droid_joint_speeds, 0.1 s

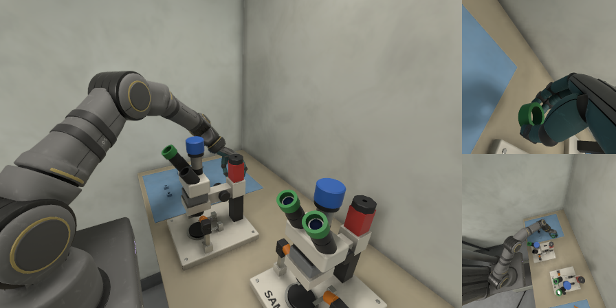R joints -46 52 -4 71 135 -57 -102, 519 279 876, -7 -28 -96, 97 -25 0, 27, tips 13 20 104, 18 60 105, 3 59 104. Torso joints 550. Base. Camera 217 -309 1284, 40 81 -44, 89 -45 -1

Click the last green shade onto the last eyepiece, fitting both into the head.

[-0.35, 0.01, 0.15, -0.07, 0.00, -0.35, 0.30, 0.85, 0.000, 0.000, 0.000, 0.000, 0.000, 0.000, 0.000, 0.000, 0.000, 0.000, 0.000, 0.000, 0.00]
